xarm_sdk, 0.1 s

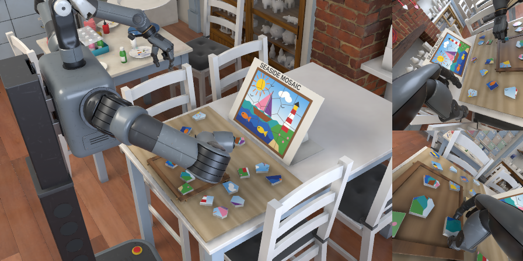R 443 -97 792, 0 1 -100, 24 97 1, 23, tips 17 18 123, 26 71 125, 6 44 66, -13 42 59. L 475 352 1018, -1 0 -100, -71 70 0, 26, tips 17 -17 124, 26 -75 125, 6 -43 75, -13 -40 66. Base. Camera -150 -1223 1903, 35 73 -59, 88 -47 -6
right.set_servo_cartesian([443.1, -96.8, 792.4, 179.4, -0.2, 166.1])
right.set_gripper_position(202)
right.move_thumb(16.6, 18.3, 123.5)
right.move_index(25.7, 71.3, 124.6)
right.move_middle(5.6, 43.9, 66.4)
right.move_ring(-13.4, 41.5, 59.1)
left.set_servo_cartesian([474.9, 352.4, 1017.5, 179.7, -0.2, -134.5])
left.set_gripper_position(227)
left.move_thumb(16.7, -17.3, 123.8)
left.move_index(26.1, -75.4, 125.4)
left.move_middle(5.6, -43.5, 74.5)
left.move_ring(-13.1, -40.2, 66.3)
base.move(0.0, 0.0, 0.0)

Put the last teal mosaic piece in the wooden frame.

right.set_servo_cartesian([421.6, -54.0, 793.3, 179.4, -0.2, 185.9])
right.set_gripper_position(73)
right.move_thumb(17.6, 24.9, 122.7)
right.move_index(25.8, 65.2, 123.3)
right.move_middle(5.6, 43.9, 66.7)
right.move_ring(-13.2, 41.0, 59.8)
left.set_servo_cartesian([474.9, 352.4, 1017.4, 179.8, -0.2, -134.5])
left.set_gripper_position(231)
left.move_thumb(16.9, -17.5, 123.8)
left.move_index(25.8, -74.6, 125.4)
left.move_middle(5.6, -43.5, 74.1)
left.move_ring(-13.3, -40.0, 66.2)
